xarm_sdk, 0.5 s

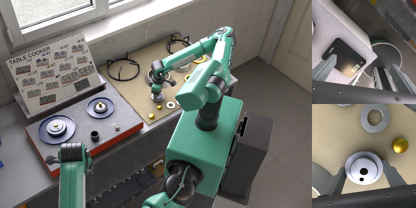R 399 -466 28, 0 0 -100, -8 100 0, 73. L 406 310 322, 0 0 -100, 0 -100 0, 110. Base. Camera -18 764 1428, 22 -63 -75, -93 -36 3
right.set_servo_cartesian([399.3, -465.7, 27.9, 179.9, -0.2, -175.1])
right.set_gripper_position(561)
left.set_servo_cartesian([406.2, 309.8, 322.2, -179.9, 0.1, 0.0])
left.set_gripper_position(850)
base.move(0.0, 0.0, 0.0)

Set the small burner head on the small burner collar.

right.set_servo_cartesian([410.1, -452.9, 58.6, 179.8, -0.2, -172.3])
right.set_gripper_position(484)
left.set_servo_cartesian([406.1, 309.9, 322.2, -180.0, 0.1, 0.0])
